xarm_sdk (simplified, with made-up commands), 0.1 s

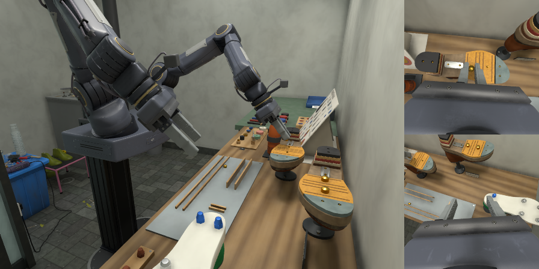R 504 -367 1067, 62 26 -74, 38 -93 0, 70. L 649 14 978, 62 0 -79, 0 -100 0, 13. Base. Camera 728 -788 1249, -41 85 -33, 90 43 -2
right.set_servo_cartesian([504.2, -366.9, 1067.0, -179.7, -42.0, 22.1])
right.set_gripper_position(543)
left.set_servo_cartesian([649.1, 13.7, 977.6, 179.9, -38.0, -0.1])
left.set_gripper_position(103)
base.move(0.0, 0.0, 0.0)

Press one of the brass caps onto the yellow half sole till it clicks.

right.set_servo_cartesian([504.7, -366.8, 1066.8, -179.7, -42.0, 22.1])
left.set_servo_cartesian([660.2, 13.7, 970.0, 179.9, -38.0, -0.1])
left.set_gripper_position(0)
base.move(-0.1, -0.1, 0.0)
